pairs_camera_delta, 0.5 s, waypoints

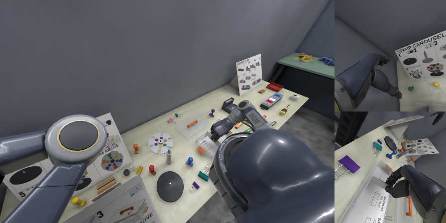R 283 161 719, -17 64 75, -84 29 -45, 0, tips 15 39 124, 24 50 125, 7 51 125, -10 43 56, -22 42 51. L -491 172 247, -1 74 68, 81 40 -43, 96, tips 15 12 123, 21 -106 124, 4 -106 125, -13 -107 122, -28 -104 102. Base. Camera 667, 0 -73 -68

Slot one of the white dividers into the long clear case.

R: position x=+1 y=+17 z=+16 rotation rx=-0.2 ry=-0.3 rz=+0.3 grip=+1 thumb thumb_x=+2 thumb_y=+8 thumb_z=-3 index index_x=-1 index_y=-3 index_z=-2 middle middle_x=-1 middle_y=-4 middle_z=-1 ring ring_x=+0 ring_y=+0 ring_z=+0 little little_x=+1 little_y=+0 little_z=+0 | base forward=+0 left=+0 turn_left=+0.0
